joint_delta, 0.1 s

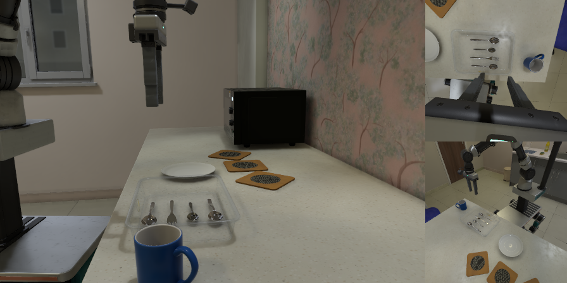R joints 24 27 5 86 -3 67 -23, 517 -187 305, 0 0 -100, 7 -100 0, 64. Torso joints 198. Camera 679 -904 349, -5 98 -19, 100 5 -2

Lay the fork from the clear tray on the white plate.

R502509522531487462420468
